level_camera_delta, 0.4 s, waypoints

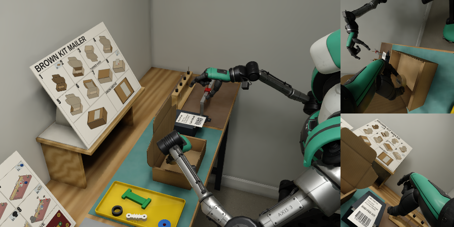R 127 665 1147, -58 81 9, -80 -58 11, 47, tips 15 4 125, 15 89 125, 6 44 74, -10 40 66, -22 39 60. L 19 780 867, -35 87 35, -71 0 -71, 21, tips 16 -22 124, 14 -71 125, 6 -45 63, -10 -42 56, -22 -42 51. Base. Camera 871, 0 56 83, 100 -1 0

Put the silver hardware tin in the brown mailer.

R500500500500500500499m500500500r500500500l500500500 L509522554500504500485t501465488i506535486m500500500r500499500l501500500 B500500500
